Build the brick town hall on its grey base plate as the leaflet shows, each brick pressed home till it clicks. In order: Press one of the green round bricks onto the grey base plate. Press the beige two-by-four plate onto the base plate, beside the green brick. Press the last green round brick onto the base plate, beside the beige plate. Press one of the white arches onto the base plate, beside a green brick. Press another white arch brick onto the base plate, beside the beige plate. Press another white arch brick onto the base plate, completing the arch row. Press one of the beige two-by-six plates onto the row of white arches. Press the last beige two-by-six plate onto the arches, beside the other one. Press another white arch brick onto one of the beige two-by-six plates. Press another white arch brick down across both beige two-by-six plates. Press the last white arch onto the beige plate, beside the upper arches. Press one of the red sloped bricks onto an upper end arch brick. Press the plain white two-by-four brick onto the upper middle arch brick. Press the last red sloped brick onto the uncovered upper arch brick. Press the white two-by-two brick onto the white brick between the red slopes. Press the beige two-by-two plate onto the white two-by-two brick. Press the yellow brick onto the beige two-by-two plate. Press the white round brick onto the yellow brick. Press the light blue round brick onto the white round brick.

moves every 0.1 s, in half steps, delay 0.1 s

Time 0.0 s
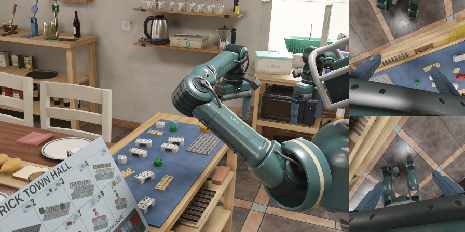C520 R616621586499600500585501553110e687580603 L547616564500600500415500447110e512575499

hold
L494500492499492504500
L483500480497478510500
L469498464494462519500
L459498450494446527500
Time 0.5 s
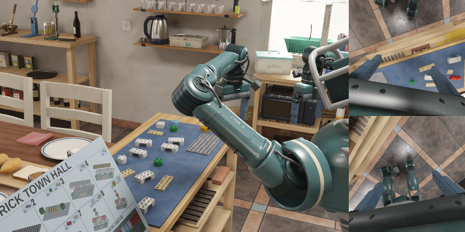C520 R616622586499600500585501553110e687580603 L545616562495600499421495439110e512574498

L453498440495438532500e510474461
L450496437498434535500e513474458
L449494434501434538500e513476458
L450496437504436541500e510480459
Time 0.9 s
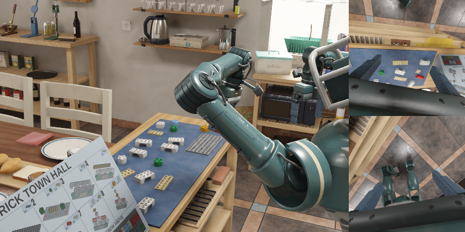C520 R616622586499600500585501553110e687580603 L535615549475596489459479411110e513569490

L450494437508438542500e510482459
L450494437512438543500e510486459
L450494437516442544500e508490459
L453494440518446545500e508492461
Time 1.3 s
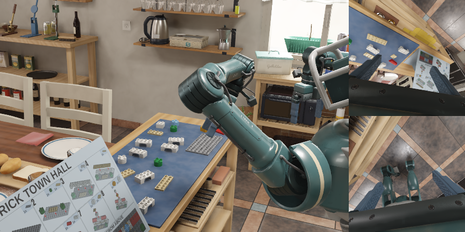C520 R616622586499600500585501553110e687580603 L525614536454586479509481402110e516566481

L461494450518456539500e506494466
L472494462514468529500e505496476
L484496478509480517500e502498486
L492498491e502498494
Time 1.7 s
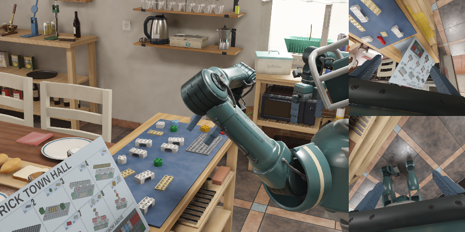C520 R616621586499600500585501553110e687580603 L517613526440575473539499408110e517565474

hold
hold
hold
R500496500 L500496500
R500482500e500482500 L500484500e500484500
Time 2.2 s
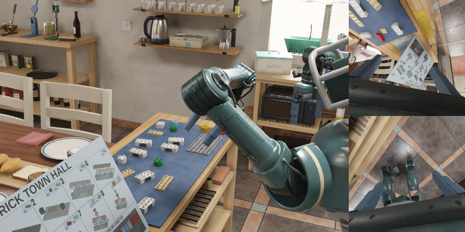C520 R616621586499600500585501553110e687580603 L517613526439575473541500409110e517564473

R500464500e500466500 L500466500e500466500
R500452500e500454500 L500452500e500454500
R500448500e498452499 L500446500e502454499
R500450500e499454498 L500450500e502454499
